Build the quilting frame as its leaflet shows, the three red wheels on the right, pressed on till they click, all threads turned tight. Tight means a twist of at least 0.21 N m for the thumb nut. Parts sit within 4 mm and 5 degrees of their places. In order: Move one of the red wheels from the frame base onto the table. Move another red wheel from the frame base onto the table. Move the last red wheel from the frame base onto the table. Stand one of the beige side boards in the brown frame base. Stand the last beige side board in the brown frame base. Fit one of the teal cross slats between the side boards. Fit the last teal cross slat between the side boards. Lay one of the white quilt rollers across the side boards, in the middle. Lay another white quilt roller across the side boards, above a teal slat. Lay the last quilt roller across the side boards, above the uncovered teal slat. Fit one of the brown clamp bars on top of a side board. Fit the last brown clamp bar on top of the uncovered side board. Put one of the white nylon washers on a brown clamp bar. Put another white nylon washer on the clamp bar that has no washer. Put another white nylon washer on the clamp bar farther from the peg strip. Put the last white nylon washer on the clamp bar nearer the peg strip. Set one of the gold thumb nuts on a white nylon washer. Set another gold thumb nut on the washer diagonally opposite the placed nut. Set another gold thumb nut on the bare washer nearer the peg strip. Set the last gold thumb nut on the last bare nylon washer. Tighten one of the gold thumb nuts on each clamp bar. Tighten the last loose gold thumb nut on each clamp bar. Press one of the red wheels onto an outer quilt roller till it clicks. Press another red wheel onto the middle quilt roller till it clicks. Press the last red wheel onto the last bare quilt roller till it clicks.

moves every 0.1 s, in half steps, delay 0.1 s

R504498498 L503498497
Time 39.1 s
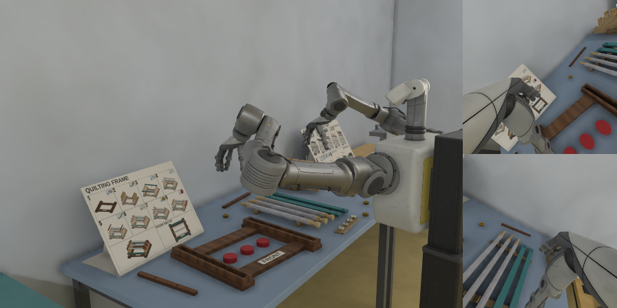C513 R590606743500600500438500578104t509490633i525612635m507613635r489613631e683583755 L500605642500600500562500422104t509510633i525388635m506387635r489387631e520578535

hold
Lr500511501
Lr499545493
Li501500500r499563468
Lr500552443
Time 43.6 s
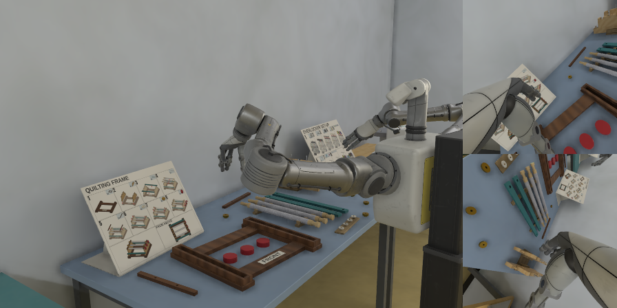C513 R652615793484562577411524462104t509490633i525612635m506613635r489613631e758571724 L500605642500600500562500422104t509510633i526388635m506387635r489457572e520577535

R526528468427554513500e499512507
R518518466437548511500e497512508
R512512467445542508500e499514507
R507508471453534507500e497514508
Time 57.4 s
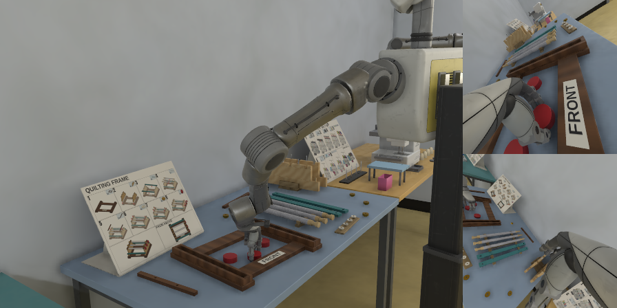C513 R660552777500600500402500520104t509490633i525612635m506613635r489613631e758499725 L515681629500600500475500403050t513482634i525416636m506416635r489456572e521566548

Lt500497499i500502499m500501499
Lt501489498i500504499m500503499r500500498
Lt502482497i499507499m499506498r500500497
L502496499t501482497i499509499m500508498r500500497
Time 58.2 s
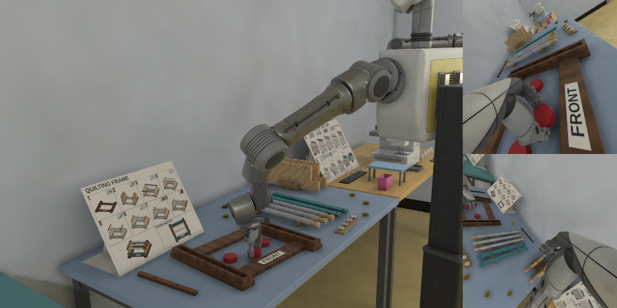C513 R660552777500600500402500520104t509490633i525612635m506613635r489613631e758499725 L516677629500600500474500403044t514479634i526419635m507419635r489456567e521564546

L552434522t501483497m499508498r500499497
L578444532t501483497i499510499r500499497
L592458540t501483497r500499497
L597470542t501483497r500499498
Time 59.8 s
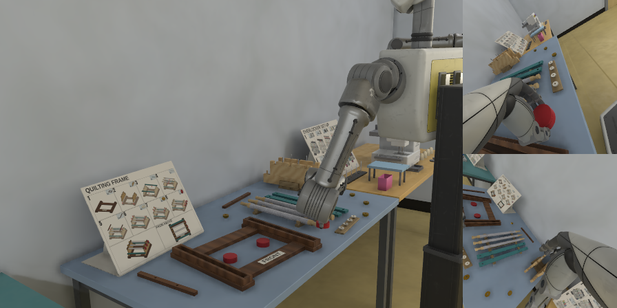C513 R660552777500600500402500520104t509490633i525612635m506613635r489613631e758499725 L586666662500600500474500403044t514479634i525420636m506420635r489454560e560607554

L517566504t501483497
L504550498t501483497
L498526496t501483497
Lt500483497
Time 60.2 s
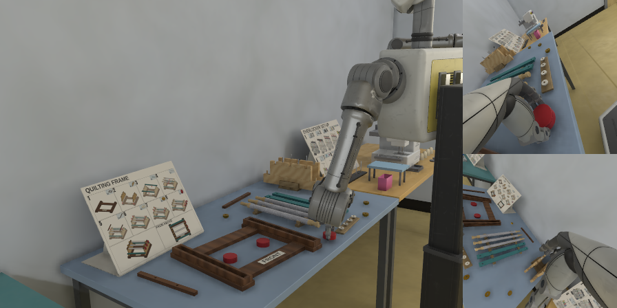C513 R660552777500600500402500520104t509490633i525612635m506613635r489613631e758499725 L591679665500600500474500404044t514479634i525420636m506420635r489454560e568611557

Lt500483497
Lt500483497
Lt500487498i500507499m500506499
Lt500496500i500502500m500502500
Lt500501500i500499500m500499500
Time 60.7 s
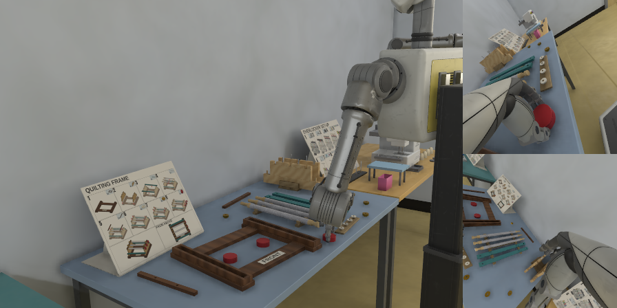C513 R660552777500600500402500520104t509490633i525612635m506613635r489613631e758499725 L591680665500600500474500404044t514479634i526420636m506420635r489454560e568611557

hold
Li500499500
Lt500501500i500499500m500499500
Lt500502500i500497500m500497500
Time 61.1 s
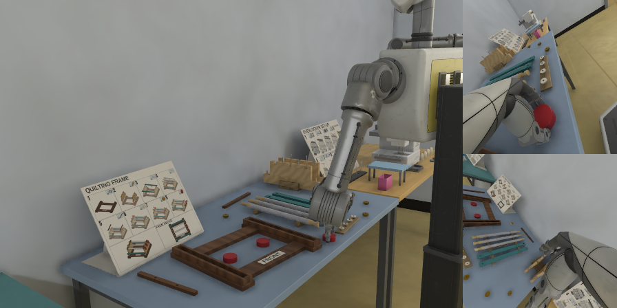C513 R660552777500600500402500520104t509490633i525612635m506613635r489613631e758499725 L591680665500600500474500404047t513481634i526418636m507418636r489454560e568611557

Lt499507500i500493500m500493500r500501503
Lm500493500r500502506
Lr500503507
L499492498t500501500r500501506
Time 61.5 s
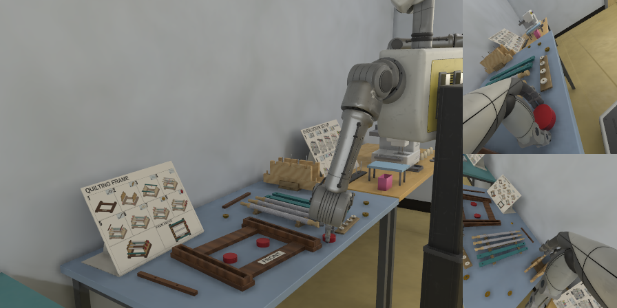C513 R660552777500600500402500520104t509490633i525612635m506613635r489613631e758499725 L591680665500600500474500404059t512487634i526412636m507412636r489455563e568611557

L499476498r500500505
L492456497500496500500
L475442493500490500500r500500502
L452440489500484500500
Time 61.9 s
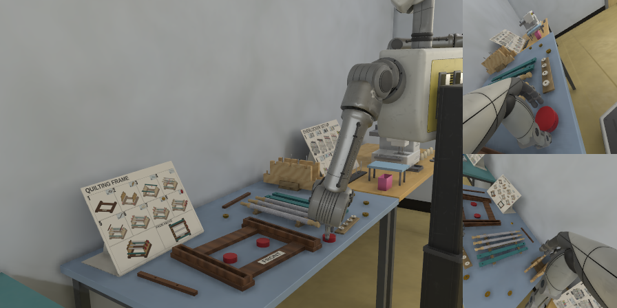C513 R660552777500600500402500520104t509490633i525612635m506613635r489613631e758499725 L591677665500600500474500403062t512488634i526411636m507410636r489456570e567611556

L426450488500482500500
L408462486500480500500
L397472487500478500500
L394480485500478500500
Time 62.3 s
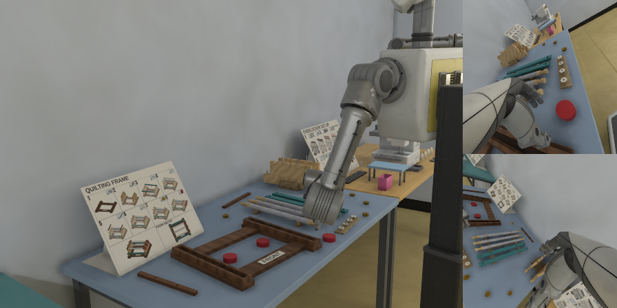C513 R660552777500600500402500520104t509490633i525612635m506613635r489613631e758499725 L576665663500600501487501401062t512488634i526411636m507410636r489456571e561607552

L395486487500478500500
L395490487498478501500
L395494487498478501500
L393500488501478502500
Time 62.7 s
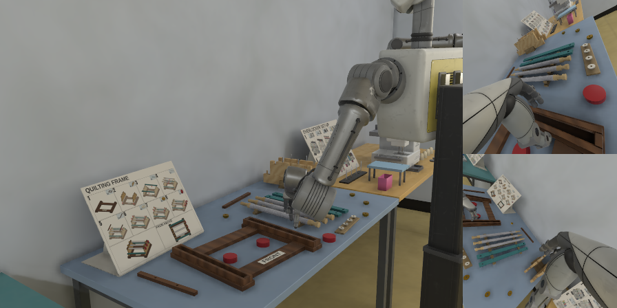C513 R660552777500600500402500520104t509490633i525612635m506613635r489613631e758499725 L555662660501600500503500400062t512488634i526411636m507410636r489456571e554602548

L394506490501478502500
L403518491501478502500
L419532493501480502500
L446544494501486502500
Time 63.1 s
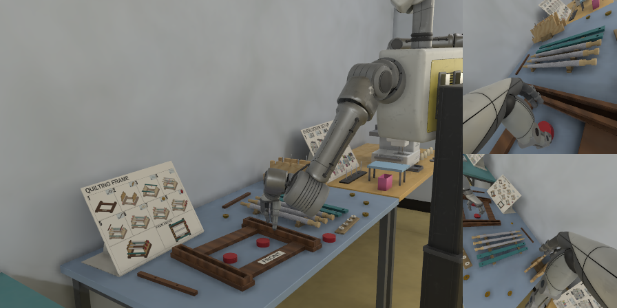C513 R660552777500600500402500520104t509490633i525612635m506613635r489613631e758499725 L535663659500600500517500401062t512488634i526411636m507410636r489456571e549598548

L474544496501492502500
L495534498
L502518499
hold
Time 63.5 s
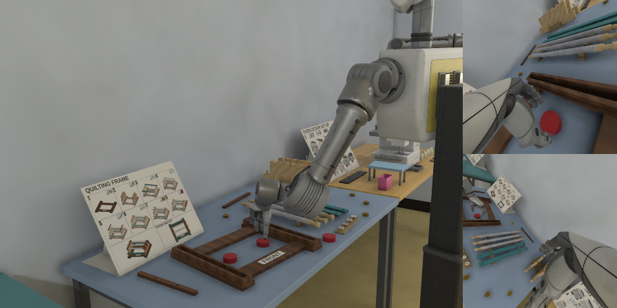C513 R660552777500600500402500520104t509490633i525612635m506613635r489613631e758499725 L525672658500600500526500403062t512488634i526411636m507410636r489456571e551601551

hold
hold
L501514497
L500528496
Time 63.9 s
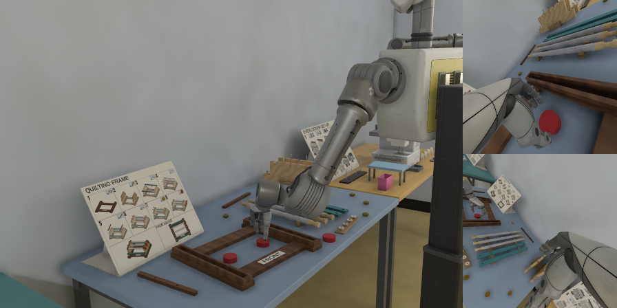C513 R660552777500600500402500520104t509490633i525612635m506613635r489613631e758499725 L525673658500600500526500403062t512488634i526411636m507410636r489456571e552601551

L501534497
L501532497
L501520497500498500500
hold
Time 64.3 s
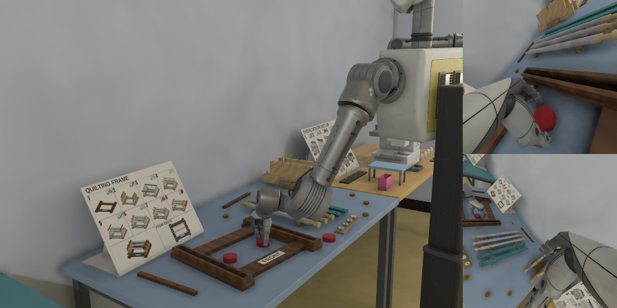C513 R660552777500600500402500520104t509490633i525612635m506613635r489613631e758499725 L526680658500600500526500403062t512488634i526411636m507410636r489456571e554603553

L499500498500500500500
hold
L499498498
Lt500498500i500501500m500502500
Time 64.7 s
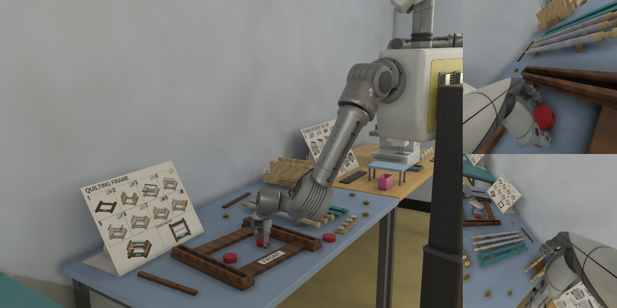C513 R660552777500600500402500520104t509490633i525612635m506613635r489613631e758499725 L526681658500600500526500403061t512488634i526411636m507410636r489456571e554604553

Lt501495500i500504500m500505500
Lm500505500
Lt501496500i500504500m500505500
Lt501496500i500506500m500505500
Li500506500m500505500
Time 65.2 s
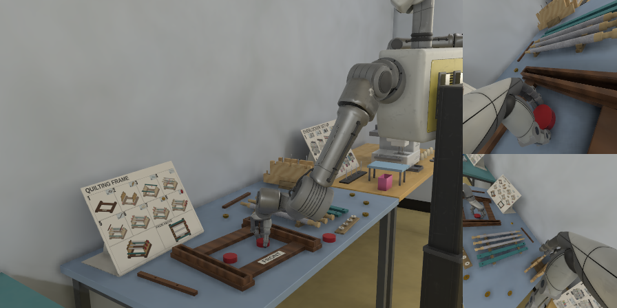C513 R660552777500600500402500520104t509490633i525612635m506613635r489613631e758499725 L526680658500600500526500403051t513483634i526415636m507416636r489456571e554603553

Lt501496500i500507499m500505500
Lt500501500i500501499m500506500
Lt500496499i499504499m500502499
Lt501488498i499506499m500503498r500500497
Lt502480497i499509499m500505498
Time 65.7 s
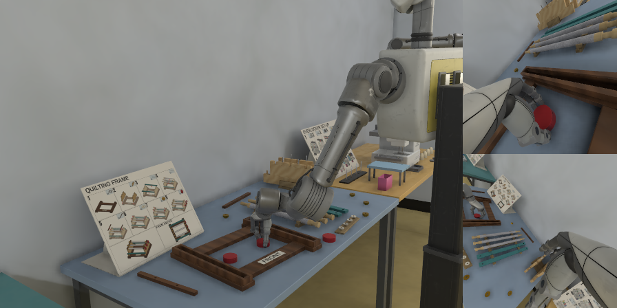C513 R660552777500600500402500520104t509490633i525612635m506613635r489613631e758499725 L526681658500600500526500403047t513484634i526420635m507421636r489456571e554603553

Lt501481497m500507498r500500497
L501496497t501482497i499510498m500508498r500500497
L501480497t501483497i499511498r500500497
L501460497t501483497r500500497
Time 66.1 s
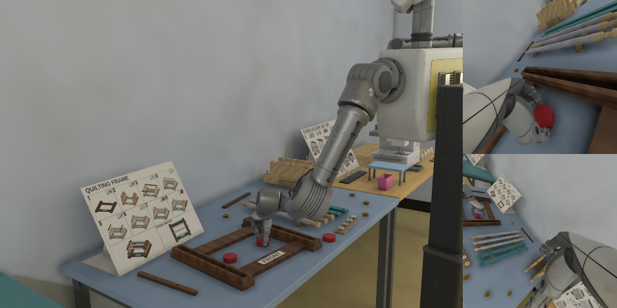C513 R660552777500600500402500520104t509490633i525612635m506613635r489613631e758499725 L526680658500600500526500403044t514480634i526420636m507420635r489456567e554603553

L508436503t501483497r500499497
L520422511t501483497r500499497
L545424529t501483497r500499497
L569438545t501483497
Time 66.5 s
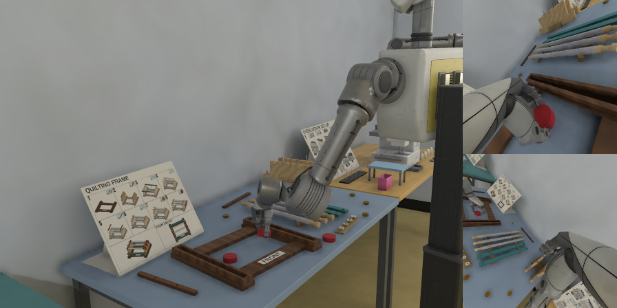C513 R660552777500600500402500520104t509490633i525612635m506613635r489613631e758499725 L527669659500600500526500403044t514480634i526420635m507421635r489455563e552601550

L585460558t501483497r500499498
L591478564t501483497
L597496561t501483497r500499499
L598512553t501483497
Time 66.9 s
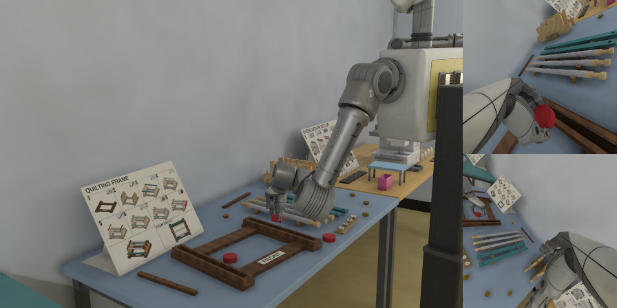C513 R660552777500600500402500520104t509490633i525612635m506613635r489613631e758499725 L543660670500600500526500403044t514480634i526420635m507421635r489454561e558607558

L597530540t501483497
L593544526t501483497
L573564513t501483497
L547576504t501483497
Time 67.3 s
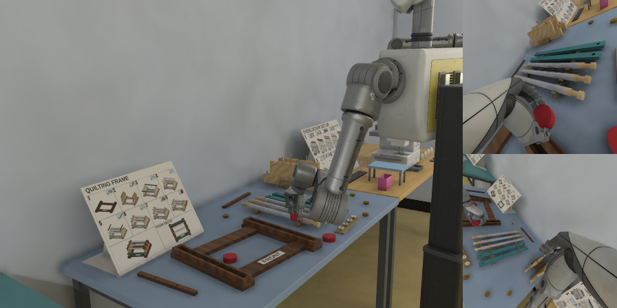C513 R660552777500600500402500520104t509490633i525612635m506613635r489613631e758499725 L563665680500600500526500403044t514480634i526420635m507421635r489454560e572615568

L523570497t501483497
L507552497t501483497
L498530496t501483497
Lt501483497
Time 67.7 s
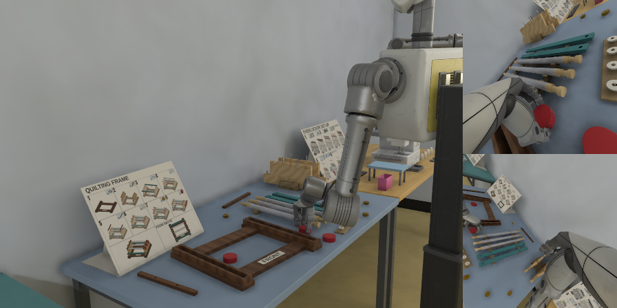C513 R660552777500600500402500520104t509490633i525612635m506613635r489613631e758499725 L570679681500600500526500403044t514480634i526420635m507421635r489454560e580618570

Lt501483497
Lt501483497
Lt501487498i499507499m500506499
Lt500496500i500502500m500502500
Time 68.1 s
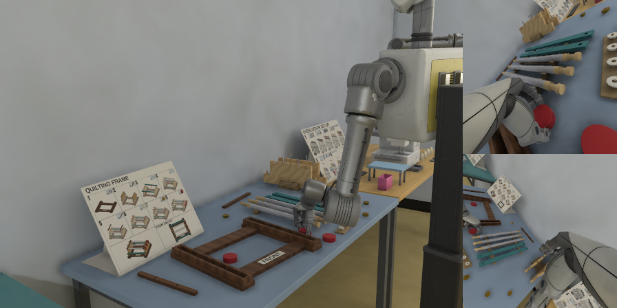C513 R660552777500600500402500520104t509490633i525612635m506613635r489613631e758499725 L570681681500600500526500403044t514480634i526420635m507421635r489454560e580618570

Lt500501500i500499500m500499500
hold
Li500499500
Lt500500499i500499500m500499500
